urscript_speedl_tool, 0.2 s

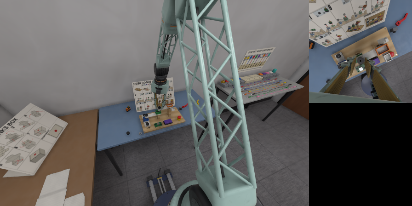R 43 659 707, 0 100 0, 96 0 -29, 37. Base. Camera 826, 0 66 75, 100 0 0

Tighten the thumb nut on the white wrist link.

speedl(in_tool([0.000, 0.000, 0.000, 0.00, 0.00, -1.12]), a=5)
rq_move(255)
set_base([0.000, 0.000, 0.00])
